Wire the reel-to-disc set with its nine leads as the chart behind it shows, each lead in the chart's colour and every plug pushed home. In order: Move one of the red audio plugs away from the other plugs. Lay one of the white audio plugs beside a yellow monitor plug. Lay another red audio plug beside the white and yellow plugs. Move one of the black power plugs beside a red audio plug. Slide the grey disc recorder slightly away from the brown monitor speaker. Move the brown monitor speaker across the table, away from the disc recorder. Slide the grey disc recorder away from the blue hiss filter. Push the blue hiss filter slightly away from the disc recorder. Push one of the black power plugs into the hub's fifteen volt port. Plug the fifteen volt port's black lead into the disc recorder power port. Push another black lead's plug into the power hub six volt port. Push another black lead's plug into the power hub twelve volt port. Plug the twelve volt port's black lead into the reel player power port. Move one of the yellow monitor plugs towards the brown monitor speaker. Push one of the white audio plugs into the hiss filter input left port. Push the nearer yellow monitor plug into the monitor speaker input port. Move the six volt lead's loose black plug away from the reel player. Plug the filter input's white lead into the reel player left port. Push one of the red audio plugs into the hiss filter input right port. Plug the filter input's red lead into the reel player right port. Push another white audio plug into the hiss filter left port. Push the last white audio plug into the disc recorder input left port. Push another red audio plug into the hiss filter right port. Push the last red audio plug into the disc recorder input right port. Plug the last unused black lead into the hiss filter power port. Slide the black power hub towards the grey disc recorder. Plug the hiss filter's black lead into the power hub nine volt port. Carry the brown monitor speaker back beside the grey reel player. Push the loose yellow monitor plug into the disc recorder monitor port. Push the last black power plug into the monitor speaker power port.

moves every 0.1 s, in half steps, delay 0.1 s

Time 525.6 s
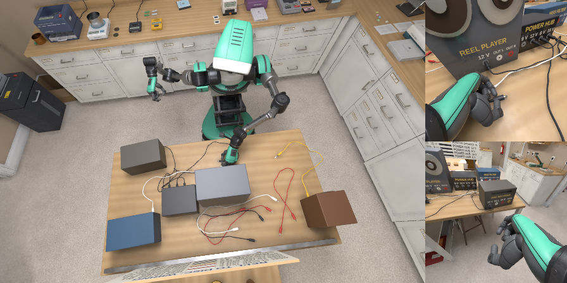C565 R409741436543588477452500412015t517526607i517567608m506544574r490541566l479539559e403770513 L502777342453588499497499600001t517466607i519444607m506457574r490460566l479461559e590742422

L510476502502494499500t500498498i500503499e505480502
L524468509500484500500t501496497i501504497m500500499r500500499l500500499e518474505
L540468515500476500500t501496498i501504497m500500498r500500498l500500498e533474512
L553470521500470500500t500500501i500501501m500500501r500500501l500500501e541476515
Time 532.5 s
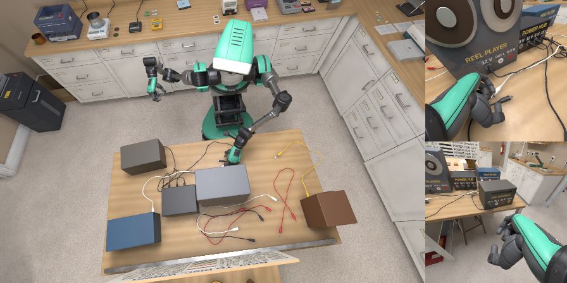C565 R409741436543588477452501412015t517526607i517567608m506544574r490541566l479539559e403770513 L506772342455589505508498600015t517474606i517432608m506456574r490460566l478461560e592739422

L483512501497520477500
L479516503496522476500
L479518503495520478500
L485520500495514485500
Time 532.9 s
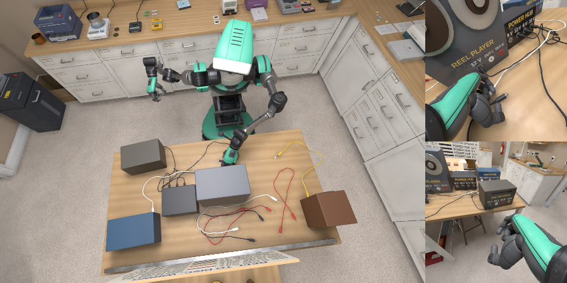C565 R409741436543588477452501412015t517526607i517567608m506544574r490541566l479539559e403770513 L503775342471595508521498598015t517474606i517432608m506456574r490460566l478461560e585738421

L490522502498508490500
L495520502e493500499
L496516502
hold
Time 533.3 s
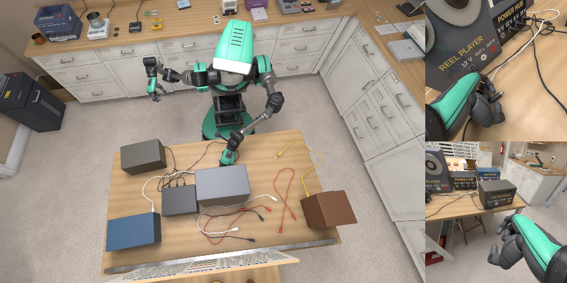C565 R409741436543588477452501412015t517526607i517567608m506544574r490541566l479539559e403770513 L501779342477597508526498597015t517474606i517432608m506456574r490460566l478461560e581739420

hold
hold
L500502500t500497500i500503500
L500500500t500495500i500505500
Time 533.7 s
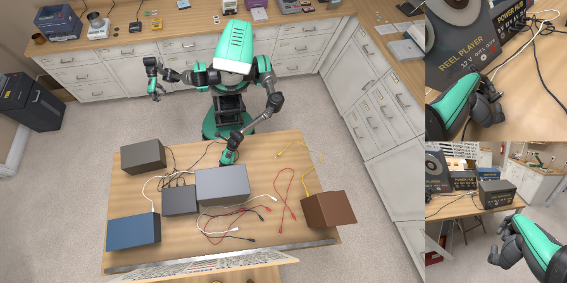C565 R409741436543588477452500412015t517526607i517567608m506544574r490541566l479539559e403770513 L501779342477597507526499597015t517474606i517432608m506456574r490460566l478461560e581738420

hold
Li501505500
Li501505500
Lt500499500i501505500
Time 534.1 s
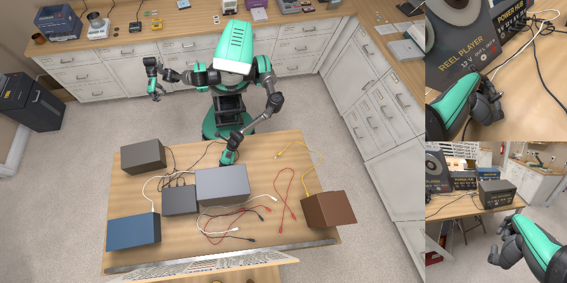C565 R409741436543588477452501412015t517526607i517567608m506544574r490541566l479539559e403770513 L501779342477597508526498597007t517469606i518438608m506456574r490460566l478461560e581738420

Lt500498500i500505500
L498500501t500497500i500505500
L498496501t500496500i500505500
L500490500t501497498i501504497
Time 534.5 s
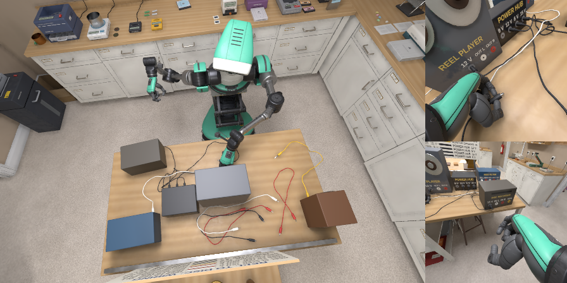C565 R409741436543588477452501412015t517526607i517567608m506544574r490541566l479539559e403770513 L501779342477597508526498597003t517467607i518443609m506456574r490460566l478461560e581738420

L502482499t501490494i502510492m500500498r500500498l501500498
L505474502500498500500t502483490i504516488m500500497r500500497
L515470504501492502500t502486493i503513492m500500497l501500497
L525468507500484504500t501492496i502509495m500500497r500500497
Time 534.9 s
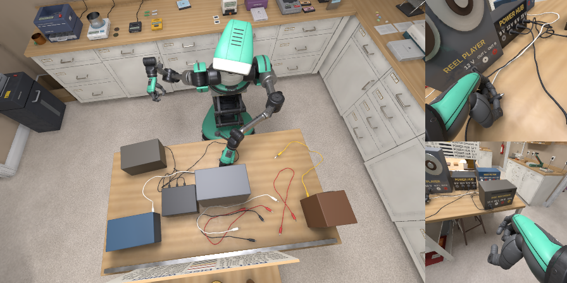C565 R409741436543588477452501412015t517526607i517567608m506544574r490541566l479539559e403770513 L502775342476597508523498597001t518466606i519444607m506456571r491460563l479461557e582736420

L534468509501478506500t501494497i502507496m500500497r500500497l501500497
L541470508501474508500m500500497
L534476507501478508500m500500497r500500497l500500498
L522484506502486504500m500500497l500500498e521486508
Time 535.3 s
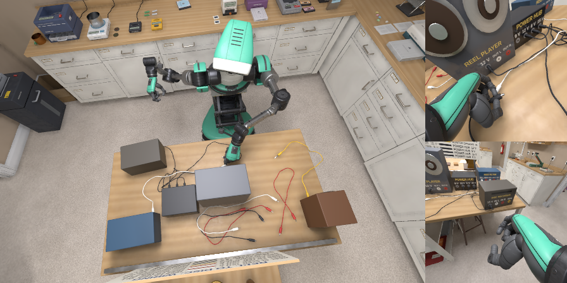C565 R409741436543588477452501412015t517526607i517567608m506544574r490541566l479539559e403770513 L508769344470595504509499600001t518465606i520444608m506456568r491460561l480461555e588734422

L511494504m500500497r499500497l500500498e509488505
L503496501500498500500
Lm500499497r499499498l500499499
hold
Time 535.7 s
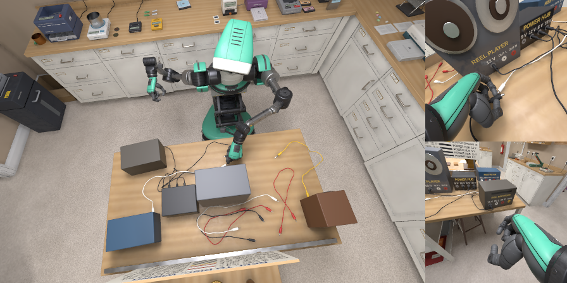C565 R409741436543588477452501412015t517526607i517567608m506544574r490541566l479539559e403770513 L510768344469595503504499600001t518465606i520444608m506456564r490460557l479460552e591732423

L503500501
L509500505500494500500r500498499l500499499
L515498509501488502500
L527496512502478504500
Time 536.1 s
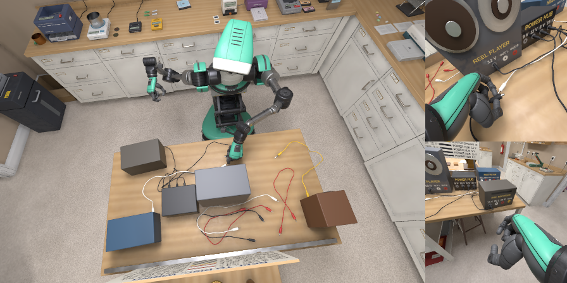C565 R409741436543588477452501412015t517526607i517567608m506544574r490541566l479539559e403770513 L511768345469595502501498600001t518465606i520444608m506455563r490459556l478459551e592732423

L536494517500470504500
L544494520500464504500
L545494522499462503500t501493496i500509495r500499500l500499500
L545494522499464503500t502491495i501510494
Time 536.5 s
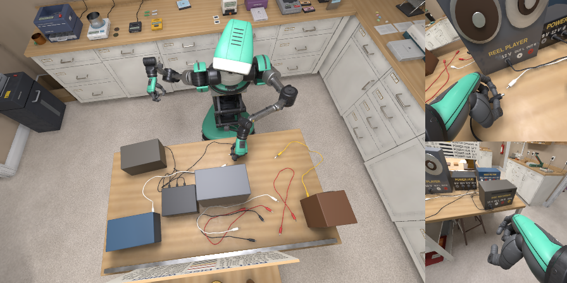C565 R409741436543588477452501412015t517526607i517567608m506544574r490541566l479539559e403770513 L519767348466594494479498598001t518465606i520444608m506455563r490458556l478459551e599730425

L543494523499464503500t502489494i502512493e526484515
L544496526501464502500t502487493i502514491e524482516
L546498530501462502500t502485491i502515489e524486516
L548504536501462502500t503483490i504517488e524488516
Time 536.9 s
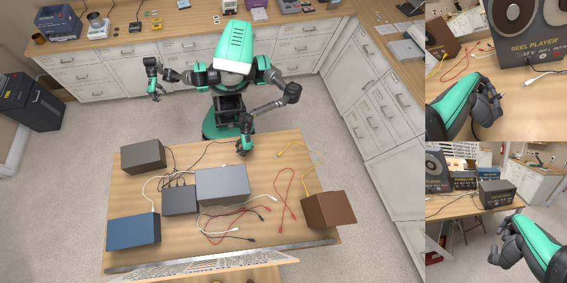C565 R409741436543588477452501412015t517526607i517567608m506544574r490541566l479539559e403770513 L528765353466593484454499589001t518465606i519444608m506455563r490457556l478458551e605727429

L550508539500464500500e522490515
L551508541501464497500t503481490i504519488e522492515
L550508544502462499500
L550508544502462499500
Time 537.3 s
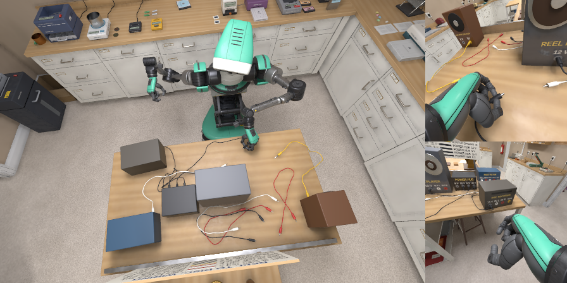C565 R409741436543588477452501412015t517526607i517567608m506544574r490541566l479539559e403770513 L540767362472592474430498571000t518465606i519444608m506455563r490457556l478458551e611725433

L549508542502464499500
L548512540503464497500
L545514537505464496500
L541518534508464494500
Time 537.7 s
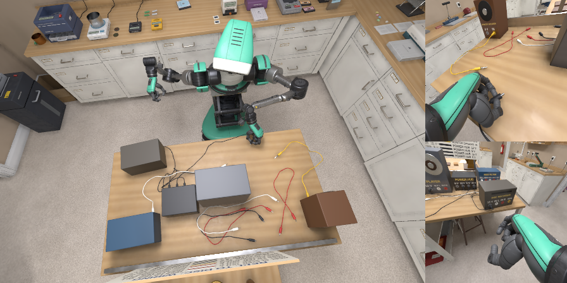C565 R409741436543588477452501412015t517526607i517567608m506544574r490541566l479539559e403770513 L550769370480593468413498550000t518465606i519444608m506455563r490457556l478458551e614726435

L540522531511464495500e495496498
L535524526513466494500e493488499
L533524520513470494500e491482500
L524520509509478496500e488482499
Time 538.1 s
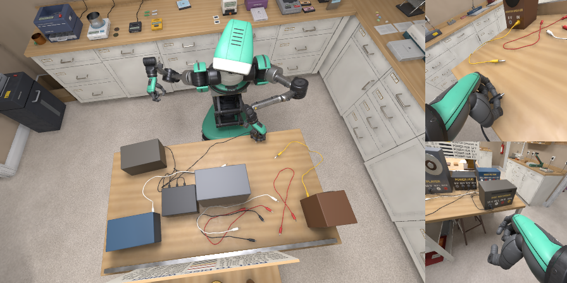C565 R409741436543588477452501412015t517526607i517567608m506544574r490541566l479539559e403770513 L557774375489595471405498530000t518465606i519444608m506455563r490457556l478458551e614725435

L514518496508486499500t502483490i504517488e489492496
L504512485506494499500t501487493i503513491m500499499r500499499l500500499e487490495
L503512481t501492496i502509494e489492496
L502512479504500498500e489496494
